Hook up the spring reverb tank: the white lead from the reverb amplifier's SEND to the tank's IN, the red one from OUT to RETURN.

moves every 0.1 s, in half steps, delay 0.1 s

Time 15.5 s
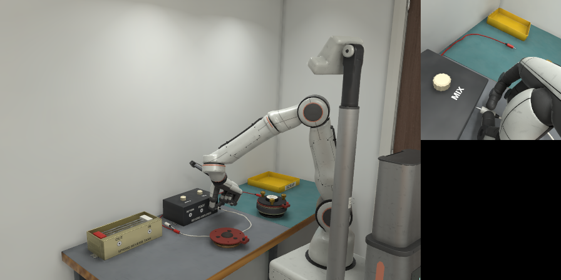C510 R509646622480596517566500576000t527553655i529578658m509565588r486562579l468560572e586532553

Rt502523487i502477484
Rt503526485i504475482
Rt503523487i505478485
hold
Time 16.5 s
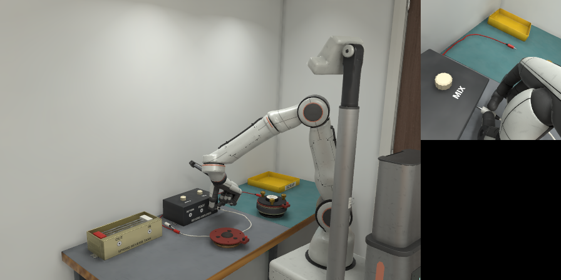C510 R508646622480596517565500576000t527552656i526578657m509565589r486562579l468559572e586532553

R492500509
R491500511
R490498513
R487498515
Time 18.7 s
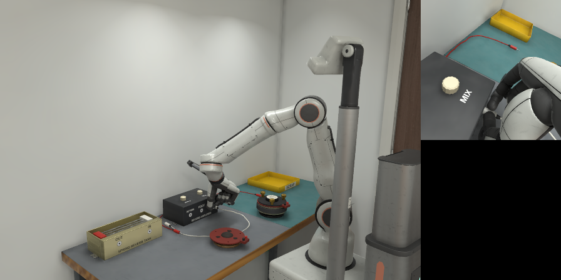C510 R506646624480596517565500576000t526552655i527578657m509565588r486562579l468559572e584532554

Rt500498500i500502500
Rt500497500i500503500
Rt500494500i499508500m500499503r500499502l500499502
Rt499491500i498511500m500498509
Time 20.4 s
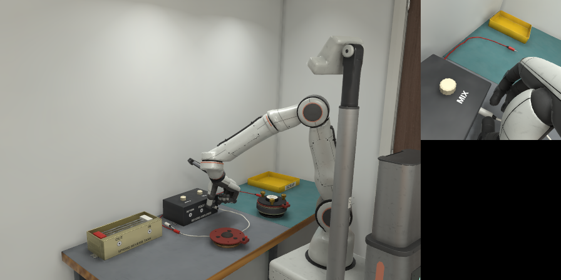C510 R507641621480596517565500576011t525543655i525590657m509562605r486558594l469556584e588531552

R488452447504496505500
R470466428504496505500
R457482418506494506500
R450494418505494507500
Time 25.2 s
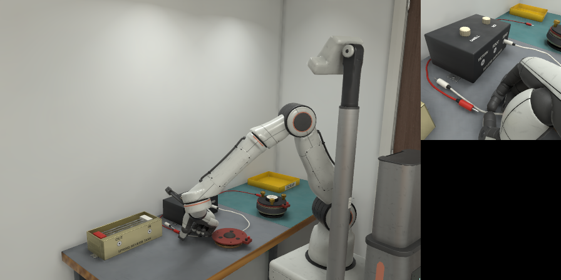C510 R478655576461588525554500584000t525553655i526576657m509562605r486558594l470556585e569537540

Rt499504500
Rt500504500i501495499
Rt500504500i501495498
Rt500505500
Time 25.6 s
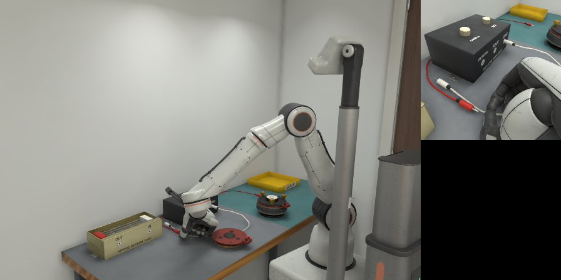C510 R478655576461588525554500584000t525556655i527574658m509562605r486558594l470556585e569537540

Rt499501500i500498499
Rt500503498i501495497m500500499r500500498l500500499
Rt500506496i501492495m500500496r500500496l500500496
Rt501509495i502489494m500500495l501500496
Ri502490494m500500495r500500496l501501496
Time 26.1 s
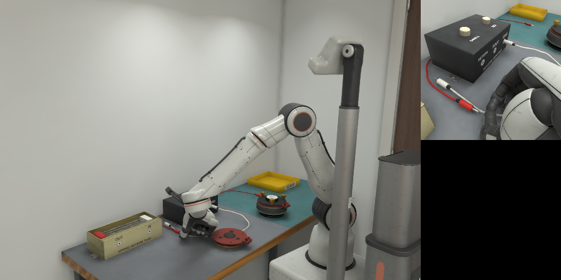C510 R478655576461588525554500584000t525556655i527574657m509562603r486558592l470556583e569537540

R502498501m500500495r500500496l501501496
R501490498500504500500m500500496r500500496
R500480496499508502500t500508496i501491495m500500496r499500496l500501497
R504466484499514502500t500505497i501494496m500500496r499501496l500501497
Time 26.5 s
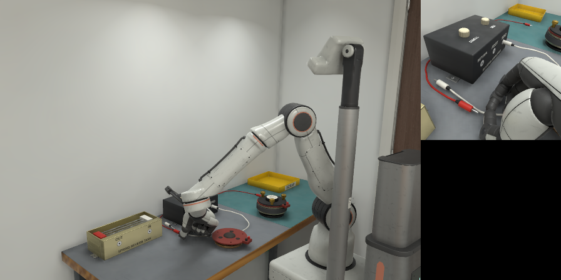C510 R478653575461588526556500583000t525556655i527573658m509562596r486557586l470557578e570537540

R511458469500520500500i500495497m500500496r500501496l500501497
R522466446501526498500m500500496r500501496l500501497
R530480427500530500500t500506497i501494496m500501497r500501497l500501497
R523496414502532501500t500507497i501493496m500501497r499501497
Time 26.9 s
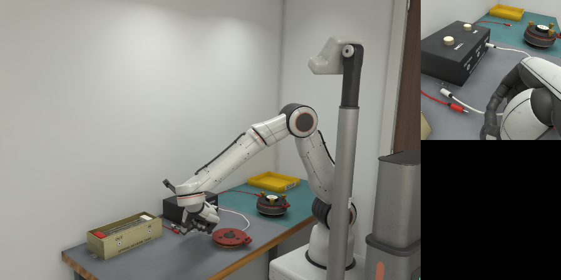C510 R482646565467588533570500571000t525556655i527573657m509562591r486558582l469558574e569538537

R512508410500534500500t501508496i502492495m500502498r499502498l500501498
R501518409500534500500t501509496i502491495
R496520415500532500500t501510495i502490494r500502499
R495520424498530499500
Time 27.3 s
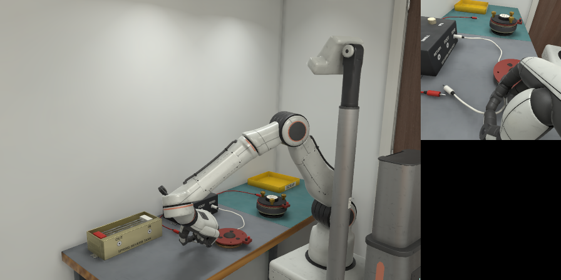C510 R484649546476588541586500551000t525556655i527573658m509564589r486560580l469559572e558545529

R494516437498524499500
R495512456498516499500
R496508470497510501500
R499504486
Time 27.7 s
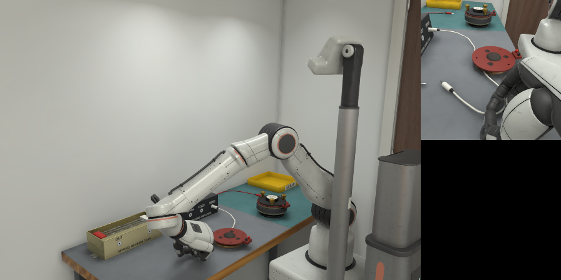C510 R483652535482588544592499539000t525556655i527573658m509564589r486561579l469559572e551552524

R502500497499502502500t501507497i502493496
Rt500505498i501495497
hold
Rl501500501
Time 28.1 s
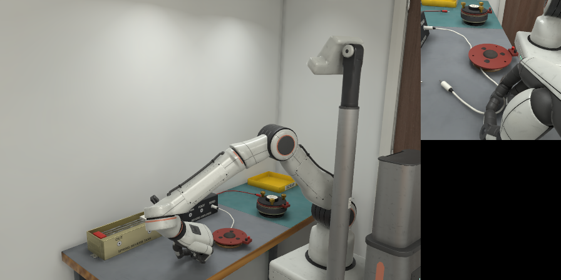C510 R483652534482588544593500538000t525556655i527573658m509564589r486561579l469559572e551552524

Rm500500501r500500501
Rt500501498i500500497m500498504r500499502l501498503
Rt500493499i499509498m500499506r500497509l501498504
Rt500488500i498515499m500499508r500498507l501497509
Rt500488501i498514501m500499506l500498506
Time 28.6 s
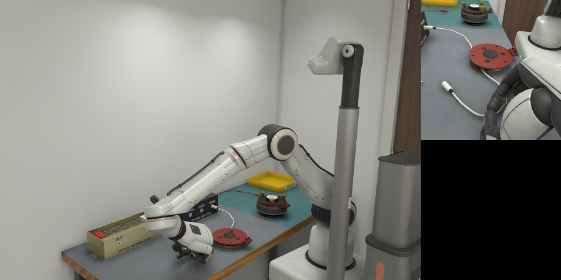C510 R483652535482588544593500538000t525553654i526578656m509563594r486558585l469557576e551552524

Rm500500504r500500503
Rm500500503r500500503l500500503
Rm500500503
Rm500500503r500500503
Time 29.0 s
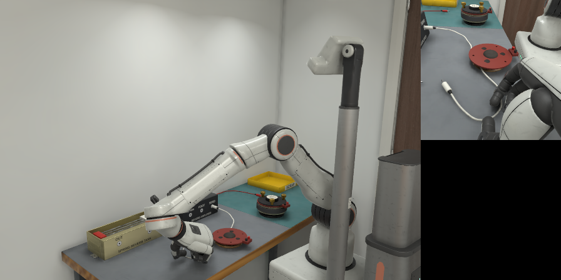C510 R483652535482588544593500538011t524544655i525590657m509562600r486558590l469556582e551552524

Rm500500503r500500503l501500502
Rm500500503
Rm500500503r500499502
Rm499500503
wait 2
R503488495
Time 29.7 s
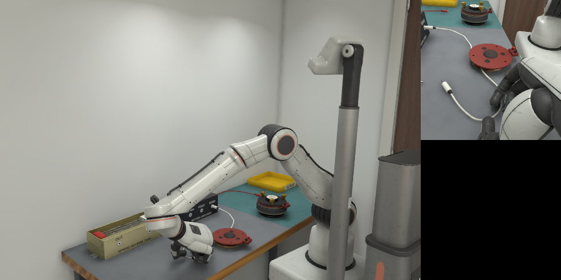C510 R483652535482588544593500538011t524543655i525590657m508562605r486557594l470556585e551552524

R505476491
R507464495500504500500
R508460502500508500500
R503470515500518500500
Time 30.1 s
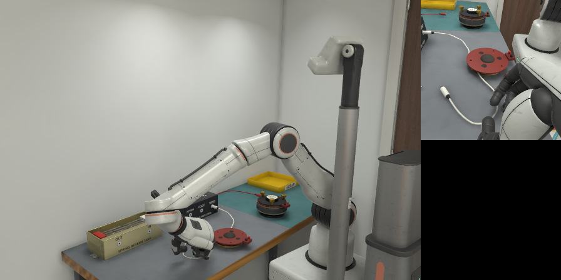C510 R484647533483588544593500536011t524543655i525590657m508562605r486557594l470556585e553551524

R499484527500528500500
R496496532501534498500
R497500533501534498500
R496502535500532500500
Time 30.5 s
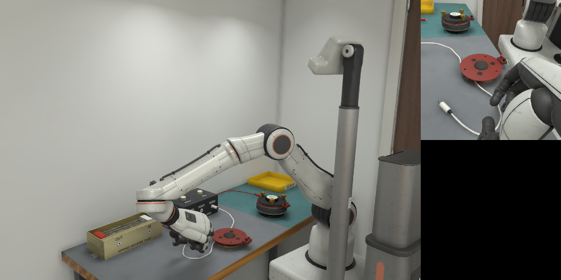C510 R484643539493588546599500516011t524543655i525590657m508562605r486557594l470556585e550552527

R497504533500532500500
R498508531500532500500
R498510531500532500500
R500508528502528501500
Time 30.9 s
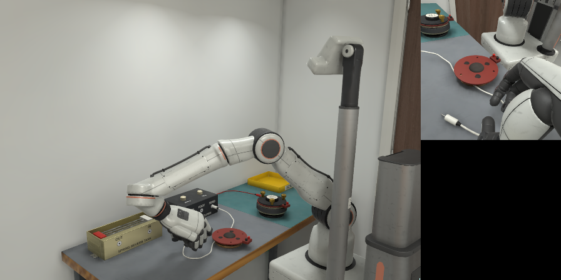C510 R483645547506588546599499488011t524543655i525590657m508562605r486557594l470556585e542558534

R502508522502522501500
R501506514499516502500
R501504510499510502500
R502500505500506500500
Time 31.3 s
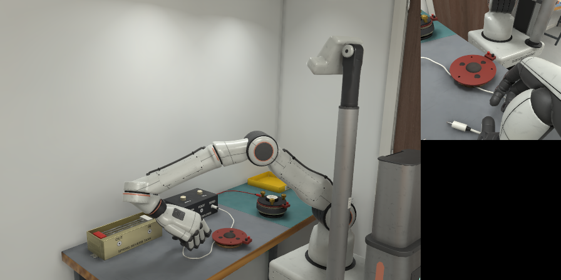C510 R483647550511588545597500476011t524543655i525590657m508562605r486557594l470556585e540560537

hold
hold
R503500499
R502500501
R499502511500498500500
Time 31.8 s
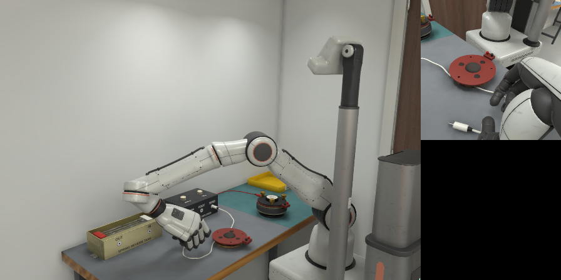C510 R483647550513588545597500474011t524543655i525590657m508562605r486557594l470556585e539561537

R495504525499494502500
R489508540499492502500
R486510549500490500500
R486516545
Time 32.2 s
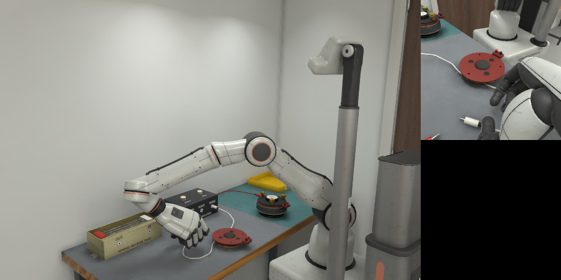C510 R481649558510588546598500479011t524543655i525590657m508562605r486557594l470556585e538562540

R490522534502496501500
R495522518
R501518507
R502516501
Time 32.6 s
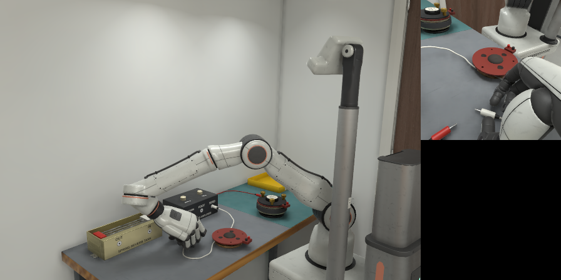C510 R479653563509588546598500481011t524543655i525590657m508562605r486557594l470556585e536564541

R503516499
R503510499
hold
hold
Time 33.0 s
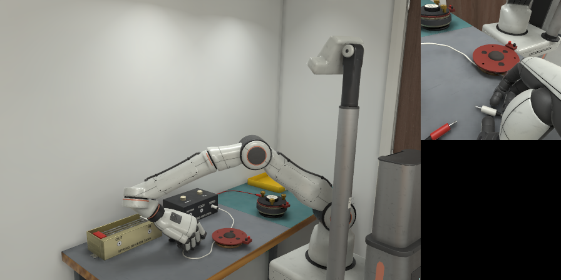C510 R479655563509588546598500481011t525543654i525590656m508562605r486557594l470556585e536564541

R502502501t499504500i500495500
R502500501
Rt499504500
Rt499503500i500495500
R504500500
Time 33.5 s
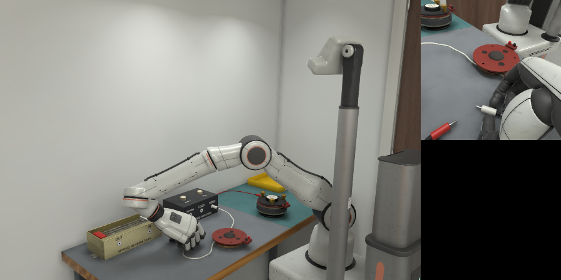C510 R479655563509588546598500481006t525546654i525586656m508562605r486557594l470556585e536564541

Rt500503500i501495500
Rt500503500i501495500
Rt500503500i501495500
Rt499504500i500495500
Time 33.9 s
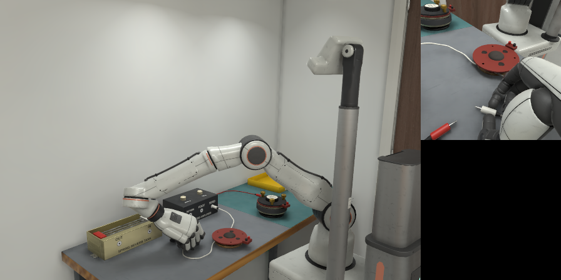C510 R479655563509588546598500481001t525549654i526581657m508562605r486557594l470556585e536564541

Rt499504500i499500500
Rt499500500i500499499
Rt500502498i501496497m500500498r500500498l500500499
Rt500505497i501492496m500499495r500500496l500500496
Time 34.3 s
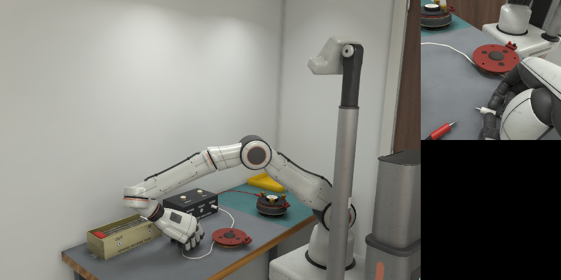C510 R479655563509588546598500481000t525551654i526580657m508562606r486557594l470556585e536564541

Rt500504498i501494497r500500496l501500496
Rt500502499i500498499m500500495r500500496l501501496
Rt500503499m500500496r500501496l501501497
Ri500498500m500501496l500501497
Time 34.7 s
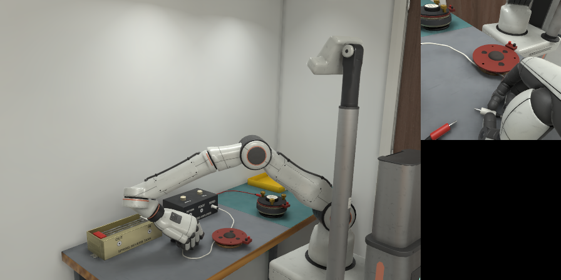C510 R479655563509588546598500481000t525550654i526577655m509561600r486557589l470556580e536564541

Rt500504499i500497499m500501497r499501497
hold
R501492498m500501498r499501498l500500499
R502484497
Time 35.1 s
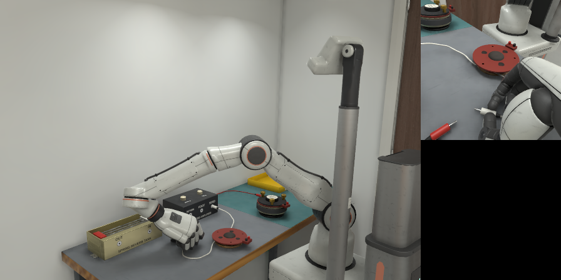C510 R479655563509588546598500481000t525551654i526577656m509562596r486558586l470557578e536564541

R501474494t501505499i501496499
R501470494m500500498r500501497l501501498
R501468494t501504499m500500497l501501497
R501472494m500500497r500501497
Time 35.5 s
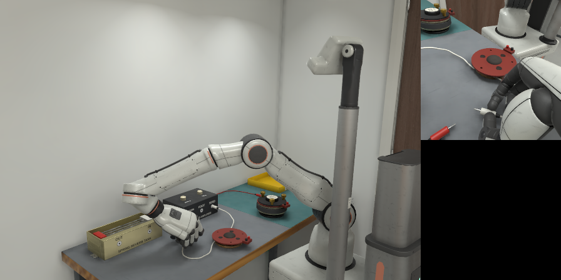C510 R479650562509588546598500481000t525551655i527578657m509563594r486559584l469558576e537563541

R502482497r500502498l500501498
Rm500501498
hold
hold
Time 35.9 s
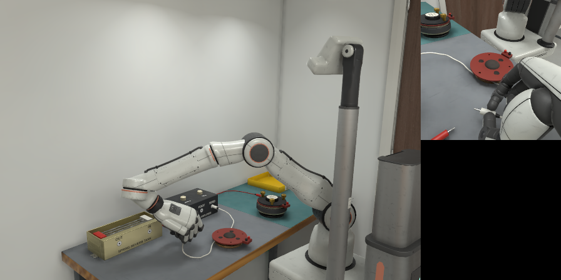C510 R479647561509588546598500481000t525551655i527577657m509564591r486561581l469559573e538562541

R501490498500492500500
R500478496498484499500
R500466491497476501500t500504498r500500499
R500462488497472501500t500505497
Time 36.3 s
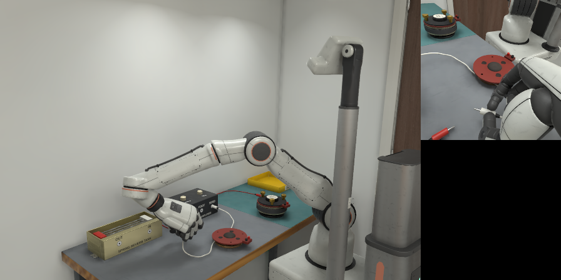C510 R478643560504589546600500492000t525551655i527577657m509564590r486561581l469559573e540559539

R498456487497468501500t500504498m500500499l500500499
R496456486497466498500t501505498r499501499
R493454484498464499500t501506497i501494497
R493456480498464499500t501507497
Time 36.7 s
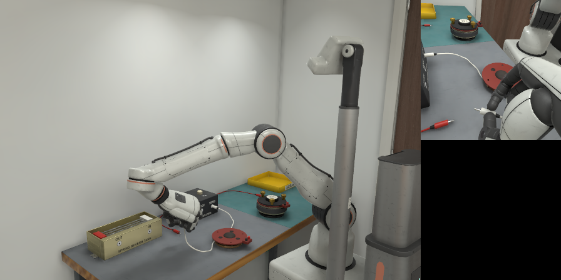C510 R476634557492590543598500518000t525551654i527578657m509564589r485561580l468559573e548552536

R491462476498464499500t501508496i501493496
R487470470497464498500t501509496i501492496r500500499
R483484465497464498500
R480500466498464499500t501510496i501491496
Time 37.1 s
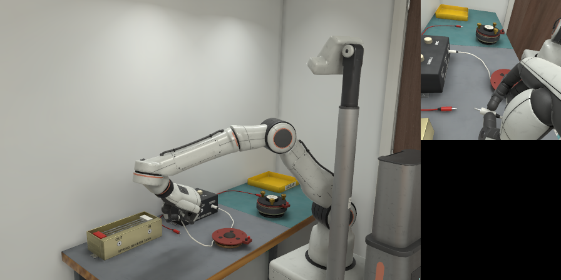C510 R472628550482591537590499544000t525552654i526578657m509564589r485561580l468559572e553548532

R475514472497464501500
R472522484496464500500
R476524498497468498500
R483520509498474499500
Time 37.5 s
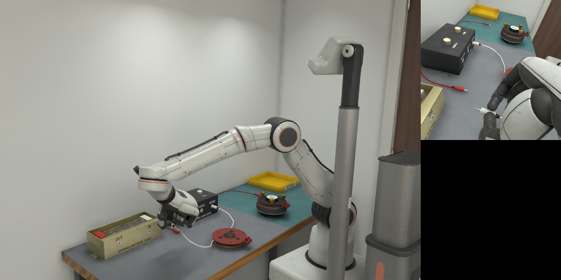C510 R466632546475592530575499566000t525552655i526577657m509564589r485561579l468559572e555547530

R490516510497482501500
R495510509497488501500
R499502506
R501500503500498500500t501508496i501492496
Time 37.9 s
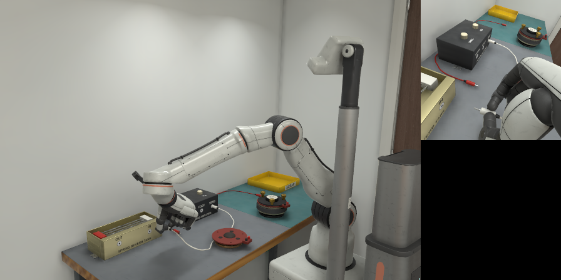C510 R464635547472592526568500573000t525552655i526577657m509564589r485561579l468559572e556546531

R502498501t501505497i501495497m500500499r500501499
Ri501496498
R501500503i501495497m500500501r500500501l501500501
R492508509t501509496i501492496
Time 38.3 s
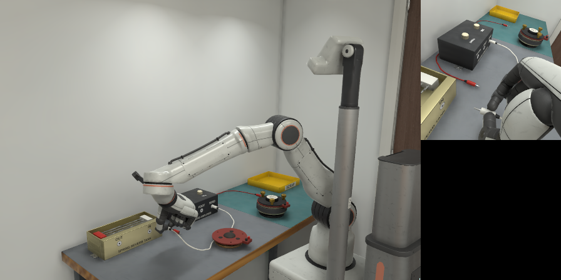C510 R464635547472592526568500574000t525551655i526577657m509564589r486561579l468559572e557546531

R483516518498500499500t502511495i502490495
R474528526497500498500r500500499l501500500
R465536533495500497500t501513494i502489494
R464534535t502515493i503487493m500500499
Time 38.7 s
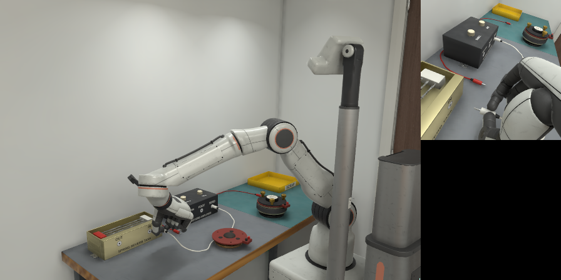C510 R458641552474593524568500573000t525551655i526577657m509564590r486561580l469559573e551550532

R469528531498500499500t502517491i503485491
R478518522498498499500t502519490i503482490
R487510515t502520488i501480487
R495502509t504522487i502478486
